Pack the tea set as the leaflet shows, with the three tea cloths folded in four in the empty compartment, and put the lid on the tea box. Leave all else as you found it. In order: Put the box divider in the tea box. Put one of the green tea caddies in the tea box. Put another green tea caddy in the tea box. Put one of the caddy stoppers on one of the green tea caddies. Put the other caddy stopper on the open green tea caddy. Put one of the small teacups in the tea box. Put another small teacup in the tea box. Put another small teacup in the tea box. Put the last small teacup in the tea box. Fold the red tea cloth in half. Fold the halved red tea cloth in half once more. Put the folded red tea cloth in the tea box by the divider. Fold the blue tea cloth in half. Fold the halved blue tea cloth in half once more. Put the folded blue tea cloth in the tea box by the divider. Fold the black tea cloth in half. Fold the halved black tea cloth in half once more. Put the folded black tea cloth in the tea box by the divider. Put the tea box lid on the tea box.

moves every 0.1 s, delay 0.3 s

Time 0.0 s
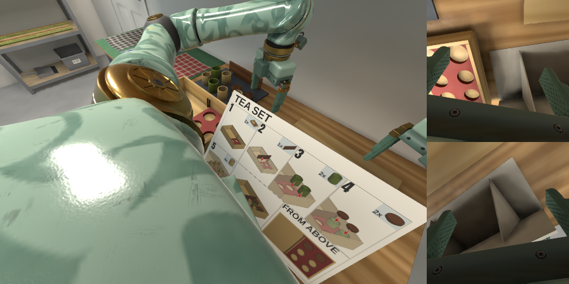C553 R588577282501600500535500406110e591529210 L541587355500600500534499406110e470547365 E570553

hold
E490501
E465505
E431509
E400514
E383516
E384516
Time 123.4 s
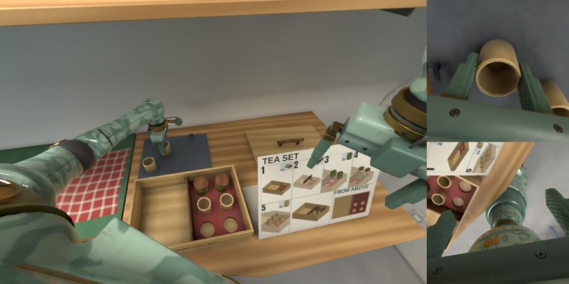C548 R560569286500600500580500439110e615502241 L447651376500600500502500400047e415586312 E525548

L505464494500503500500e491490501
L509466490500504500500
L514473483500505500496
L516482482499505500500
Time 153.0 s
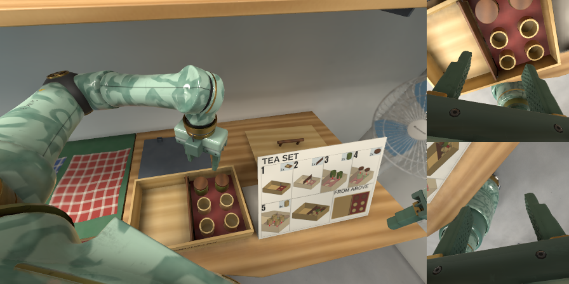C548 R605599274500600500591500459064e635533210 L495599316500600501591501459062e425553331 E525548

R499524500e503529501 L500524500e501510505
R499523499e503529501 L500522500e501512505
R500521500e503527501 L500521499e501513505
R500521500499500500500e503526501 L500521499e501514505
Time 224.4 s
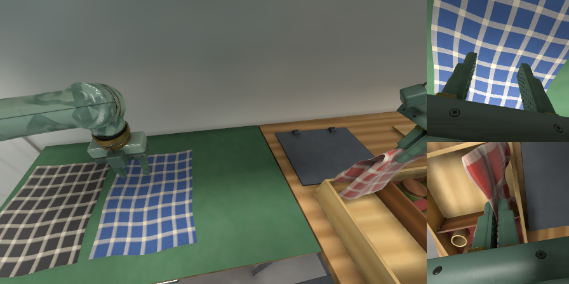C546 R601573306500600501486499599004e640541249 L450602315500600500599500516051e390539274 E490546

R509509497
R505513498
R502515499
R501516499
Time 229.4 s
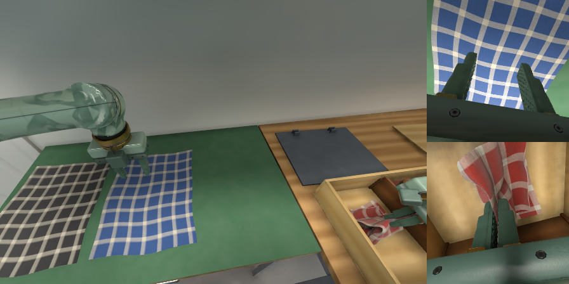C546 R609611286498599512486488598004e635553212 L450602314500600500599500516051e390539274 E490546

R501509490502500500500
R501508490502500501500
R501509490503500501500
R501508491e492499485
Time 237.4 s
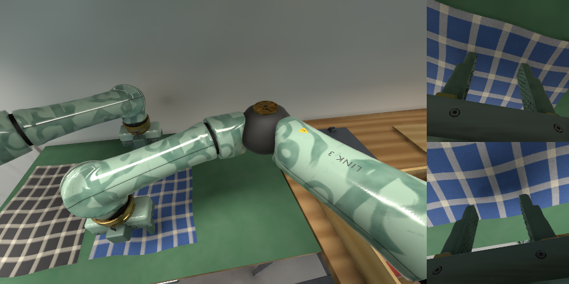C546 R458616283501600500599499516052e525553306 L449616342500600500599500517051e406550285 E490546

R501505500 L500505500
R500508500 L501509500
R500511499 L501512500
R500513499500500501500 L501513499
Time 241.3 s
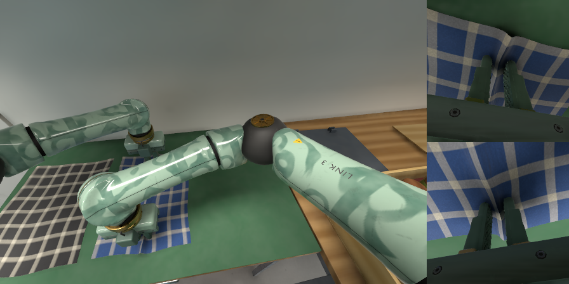C546 R458625284499600500599501516016e526559306 L450626342500600501599500516016e407556285 E490546

hold
R500501500500500500497
hold
R500501500500500500505
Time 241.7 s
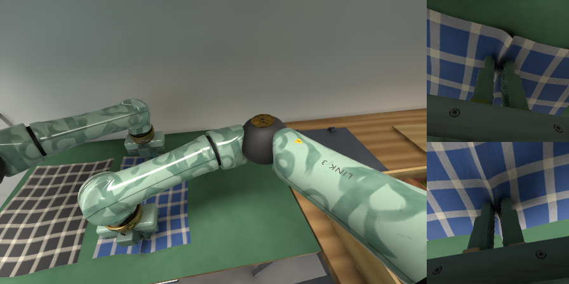C546 R458625284499600500599501516011e526559306 L450626342500600501599500516010e407556285 E490546

R500501500500500500495 L499502500499500500495
L499502500499500500495
R501501500
hold
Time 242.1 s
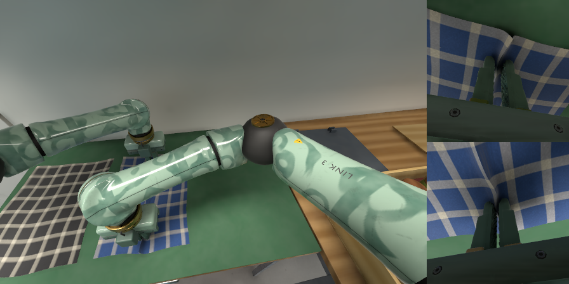C546 R457625284499600500599501516010e526559306 L450626342500600501599500516003e407556285 E490546

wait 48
R500499500 L498499500
R499496500 L498496499
R498490499 L497491499
R497485498 L497485499
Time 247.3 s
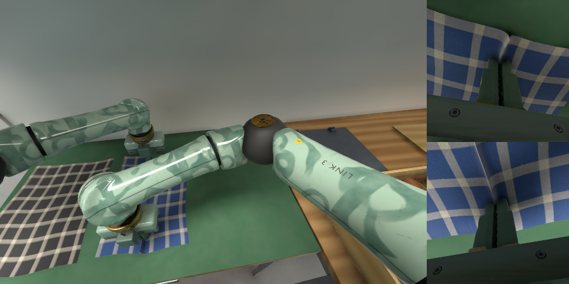C546 R458625284499600500599501516002e526559306 L450626342500600500599500516003e407556285 E490546

R497481498e497491500 L497481499
R496479499 L496479499
R496479500 L495478499
R495478499 L496478499
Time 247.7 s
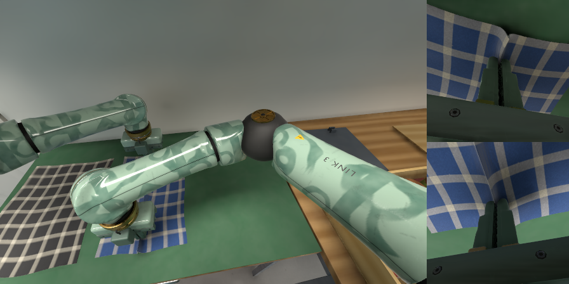C546 R457620283499600500599501516002e525556306 L448621342500600500599500516003e406553285 E490546

R495478499 L496477499
R495478499 L496477499
R496479499 L496478499
R496479499 L496478499
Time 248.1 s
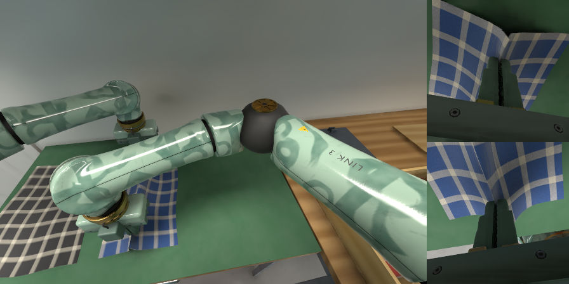C546 R455611283499600500599501516002e523549306 L446611342500600500599500516003e403548284 E490546

R496478499 L496478499
R496478499 L496478499
R496480499 L496481499
R496483499 L496483499
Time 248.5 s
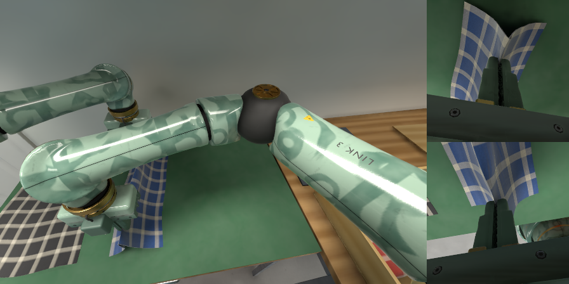C546 R453602283499600500599501516002e522543305 L444602341500600500599500516003e402542283 E490546

R498489499 L498488499
R499493499 L499492499
hold
R500498500
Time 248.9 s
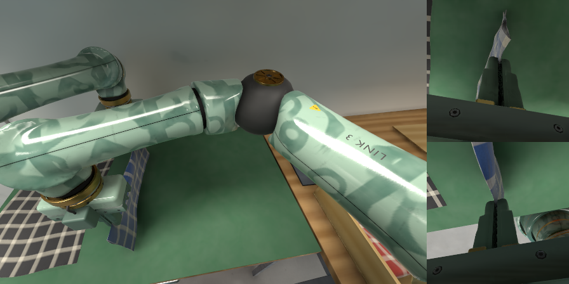C546 R451595283499600500599501516002e520538304 L443595341500600500599500516003e401539282 E490546

hold
L500499500
hold
hold
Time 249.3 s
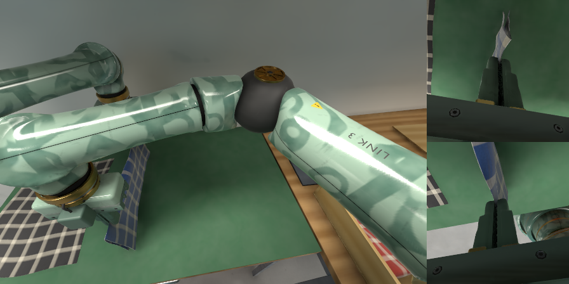C546 R451594283499600500599501516002e520537304 L443594341500600500599500516003e401538282 E490546

hold
hold
hold
hold
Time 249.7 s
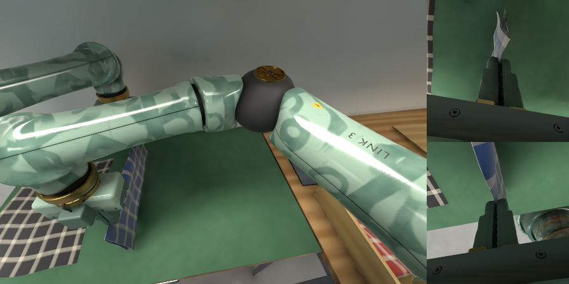C546 R451594283499600500599501516002e520537304 L443594341500600500599500516003e401538282 E490546

hold
hold
hold
hold
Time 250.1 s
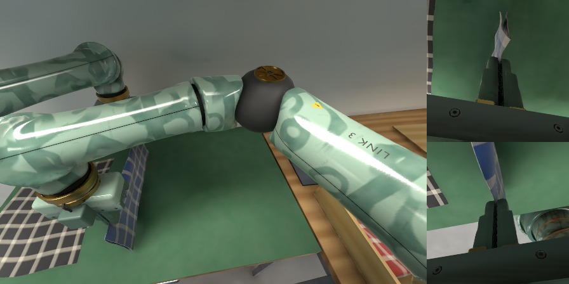C546 R451594283499600500599501516002e520537304 L443594341500600500599500516003e401538282 E490546

hold
hold
hold
hold
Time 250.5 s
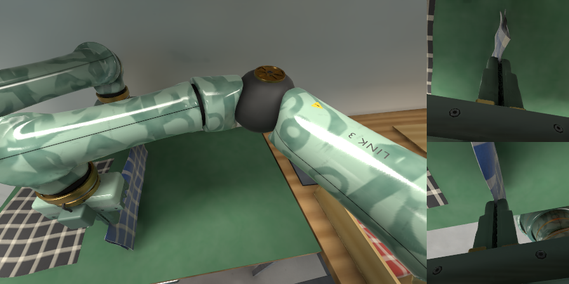C546 R451594283499600500599501516002e520537304 L443594341500600500599500516003e401538282 E490546

hold
hold
hold
hold
R502501499 L502501499
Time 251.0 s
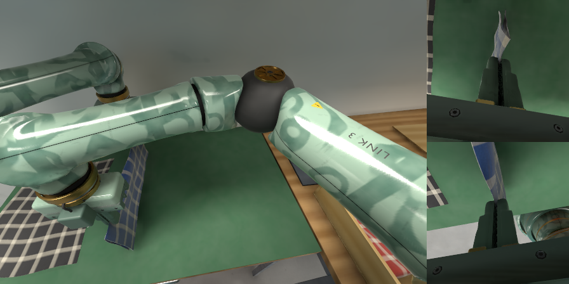C546 R451594283499600500599501516002e520537304 L443594341500600500599500516003e401538282 E490546

R503502499499500501500e504507503 L504502500500500501500
R506504500499500502500 L506504501500500503500
R509506501499500503500 L509506501500500503500
R512508501500500503500 L512508501500500504500
R513509501499500503500 L512509501500500504500
R513510501499500504500 L513509502500500505500
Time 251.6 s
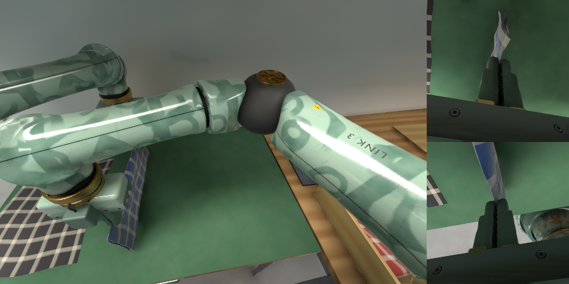C546 R453595283497600499599503516002e524540306 L445596341497600500599503516003e403538284 E490546

R513511501499500505500 L513510502499499505500
R512511501499500505500 L513511501499500505500
R512511501499500505500 L512511501500500505500
R511511501499500505500 L511510501500500505500
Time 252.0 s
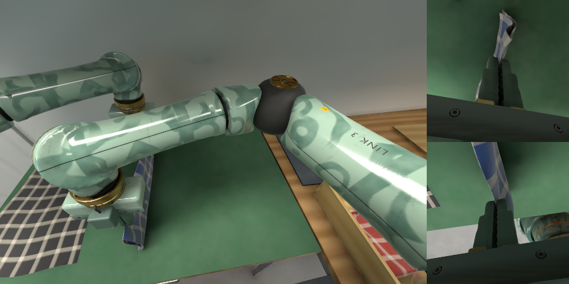C546 R458599283492600498598508516002e531545310 L450600342491600499598509516003e410539287 E490546

R511511501499500505500 L511511501499500505500
R511511501499500505500 L511511501499500505500
R512512501500500505500 L511511502499500505500
R512512501500500505500e521520502 L511511502500500505500
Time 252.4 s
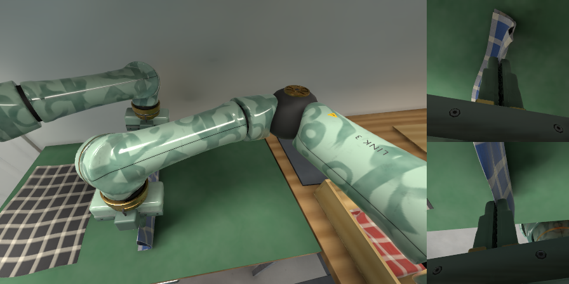C546 R463604284484599497597516516002e540551313 L455605343484599498597516516003e417541291 E490546

R512511501499500505500 L512511501500500505500
R511511501499500505500 L512511501500500505500
R511511501499500505500 L511511501499500505500
R510511501499500504500 L510510501499500505500
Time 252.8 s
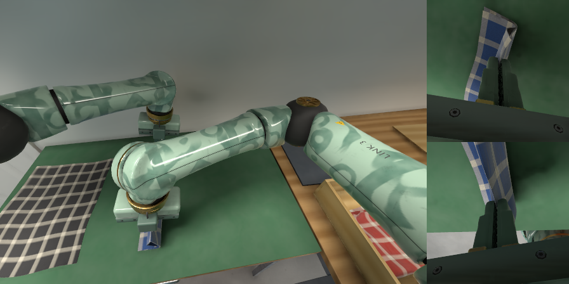C546 R468609285477597496596523516002e548559314 L459610344477597497596523516002e425544293 E490546

R510510501499500504500 L510510501500500504500
R509509501500500504500 L509509501500501504500
R509509501500500504500 L509509501500500504500
R509509501500500504500 L509508501499500504500
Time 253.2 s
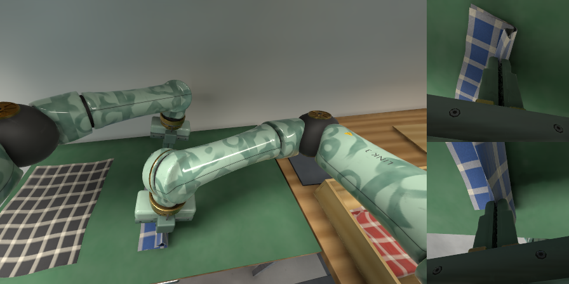C546 R472614285471595494594530515002e557565313 L464614344470595495594530516002e434547294 E490546

R509509501499500504500 L508508501499500504500
R508508501499500504500 L508508500500500504500
R508508500499500504500 L508509500500500504500
R507508500500500503500 L508507501500500503500
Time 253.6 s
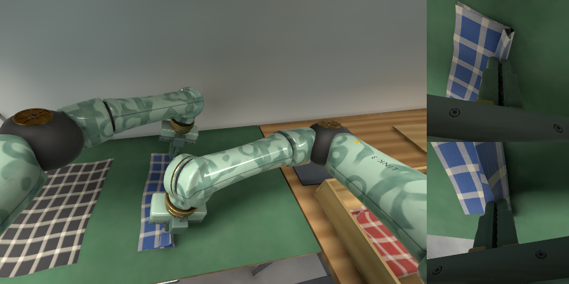C546 R476618286465593494592536515002e565570312 L467618345464593494592536515002e442550295 E490546

R507506501500500503500 L507506500500500503500
R505505500 L504504500
R503503500500500502500 L503502500500501501500
L501501500
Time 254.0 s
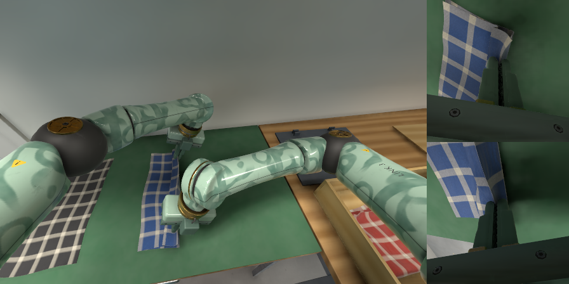C546 R479622287460592493590540515002e571574310 L471622346460591494590541515002e450553294 E490546

hold
hold
R500502500500500499510 L500500500500499500504
R500501500500500499505
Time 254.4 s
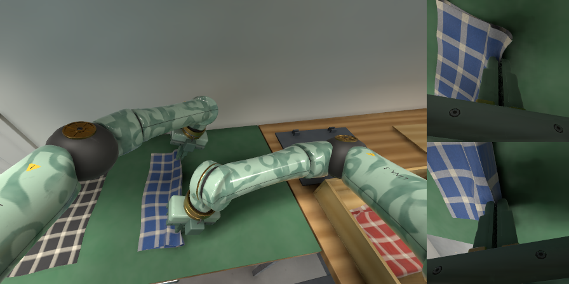C546 R480622287458590493589543515002e573575309 L472623346458591494590542514002e451554294 E490546

R500501500500500499505 L500500500500500500509
R501498499 L500498500
R502497499500500499507 L502496500500500499507
R505494500500501498500 L505494500500500498500
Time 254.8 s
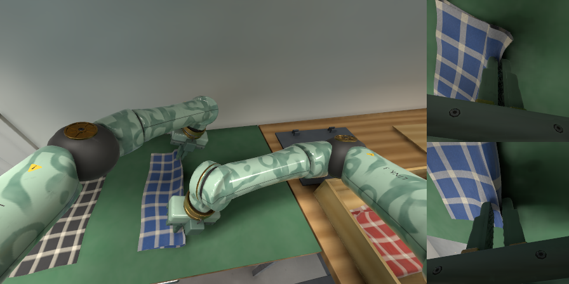C546 R480623287459591493590542515013e573575309 L472623346458591494589542515012e452554294 E490546

R508492501501501496500 L507492500500500497503
R511489502501500495500 L509489501501500495500
R512487502501500494504 L511487502501500494500
R512487502501500494500 L511487501501500494500
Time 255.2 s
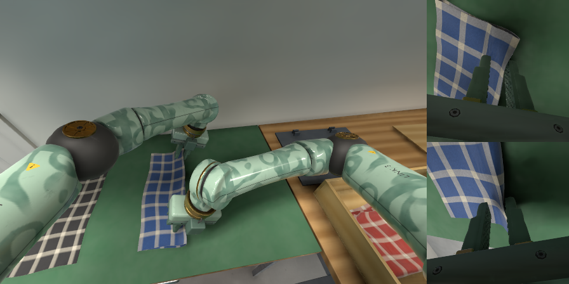C546 R482621287461592494591539514020e573572310 L474621346461592493591540515022e452553294 E490546

R511489501501500494500 L510489501501499494500
R508492501500500495500 L507491501
R505495500500500497500 L504495500500500498503
hold
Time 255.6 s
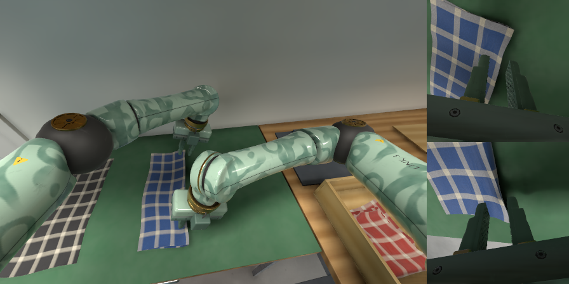C546 R487616288469595495594531515024e573565313 L478616347469595495594532516022e450550295 E490546

L501499499500500499500
hold
hold
hold
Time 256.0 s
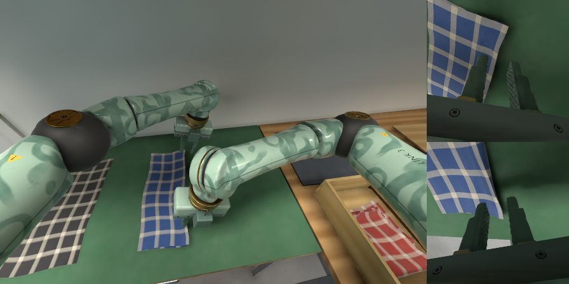C546 R489614288472596495595529515024e573563313 L479615347471596495594530516025e450549295 E490546

hold
R504497501500499499500 L499498498500502499500
R509495502500497498500 L498496496500504498503
R517492505501494497500 L498494493500506497500
R524489507502491496500 L498492490500509496500
R531485509502488495500e523485498 L497489487500512494500
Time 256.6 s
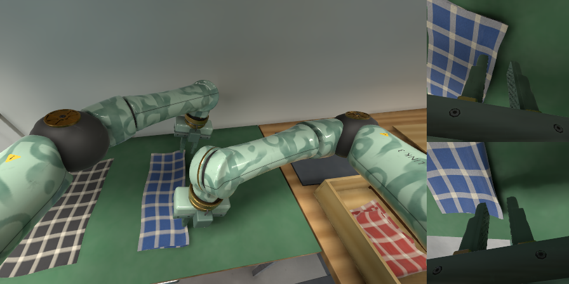C546 R490614289473596495595528516024e574562314 L479614346472596495595529514026e447548295 E490546

R535484510502486494500 L496487485500513493506
R537483511503486493500 L496487483499514493500
R538484511503486493500 L496488483499514493500
R539485511502485494500 L496490482499514494500
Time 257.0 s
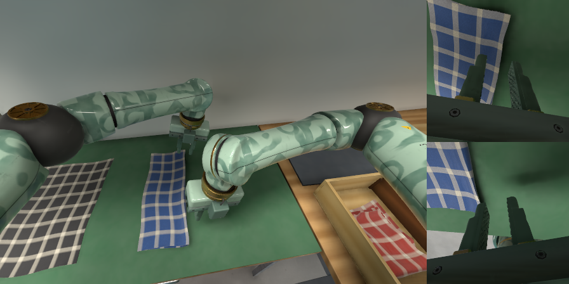C546 R500609292479598494593522530024e583556313 L478611342478598499598522500034e434545295 E490546

R539487510502485494500 L495492481499514494505
R540489510503485495500 L495495478498515495500
R542491509502485496500 L495498477498515497500
R543493508502484497500e537499477 L496500476498515498500
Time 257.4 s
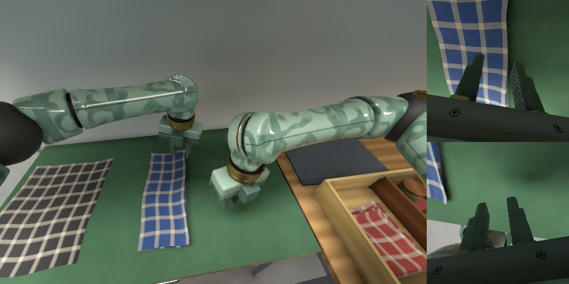C546 R516602297489599494586513550024e596548309 L476606335488599502597513480039e422544292 E490546

R544494508502484497497 L496500475498515497505
R544494508503484497500 L495501475498516497500
R543494508503484498500 L495501475498516498500
R543494508502484498500 L495501475498515498500
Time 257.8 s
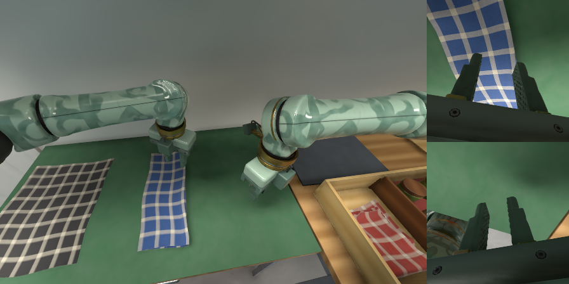C546 R534599300494600496573507568024e611547300 L474606325493600502591507459044e413545289 E490546

R544495508502485497500 L496501475498515498504
R543495505502485497500 L496502475498515498500
R543496502502485498497 L496503475499516498500
R544498498501484499500 L497503475499516499500
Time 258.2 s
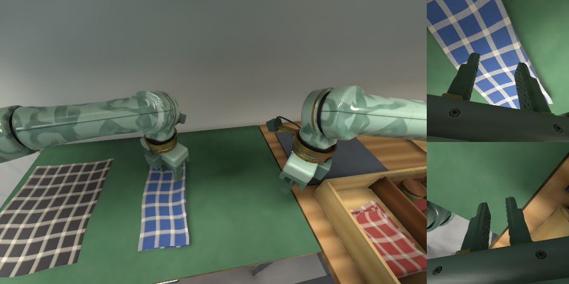C546 R552596304497600498555503583021e624546286 L472606314497600502579503439048e406548285 E490546

R545500494501484499500 L499504475499515500500
R545501491500485499500 L500505475499515500500
R544502490500485499500 L499505476500516500500
R544502490500485499500 L499505476500516500500
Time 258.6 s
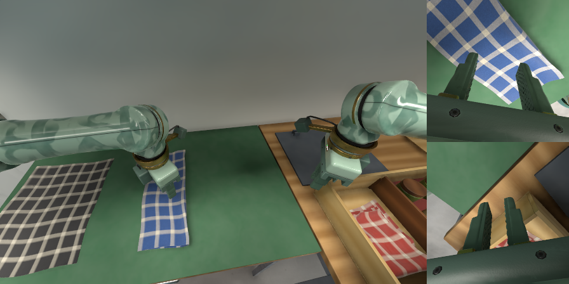C546 R570595304499600500535500594018e635544268 L471607304500600501563500422048e401550283 E490546

R544502489500484499500 L499506476500516500500
R545502489500484499497 L499506475499515500500
R544501490500485499500e502498459 L499505476499515501500
R539501491500486500500 L500504479500514501500
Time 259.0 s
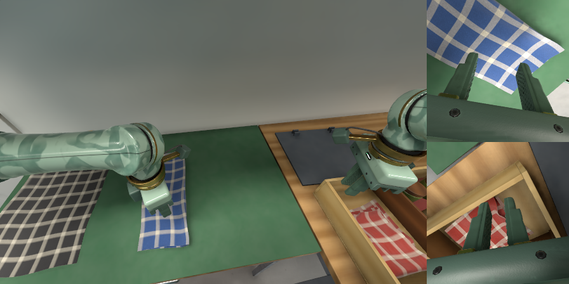C546 R588596301500600500514500599018e640540248 L471610294500600501543501410048e399553281 E490546

R534501492500488500500 L500504482500512500500
R525501494500491499500 L500503487500509500500
R515500496500494499500 L499502492500505500500e499506499
R507500498 L500501496e500505499
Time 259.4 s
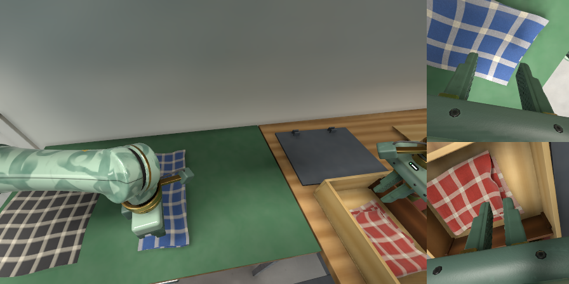C546 R605597297499600500493500600015e640540232 L470612284500600500523501403048e398555280 E490546

L500500498
L500499499500501500500
hold
L500500500500500500500
